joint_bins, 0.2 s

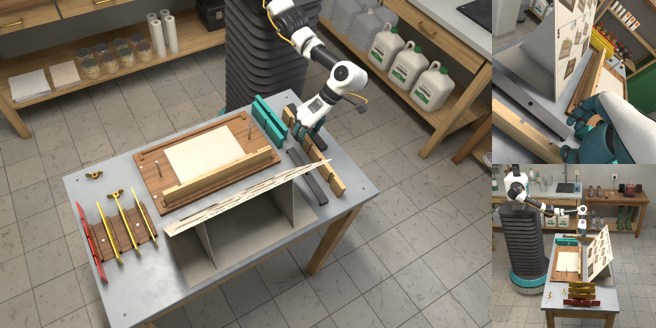R joints 51 -8 45 -43 -97 91, 607 -253 93, 0 0 -100, 2 -100 0, 29, tips 15 25 124, 24 69 125, 6 68 125, -10 40 66, -21 39 60. Torso joints 391. Base. Camera 1112 -791 970, -47 30 -83, 49 87 4

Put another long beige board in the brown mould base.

132 124 118 127 126 140 76 128 128 128 128 128 128 128 128 128 128 128 128 128 128 128 128 128 128 128
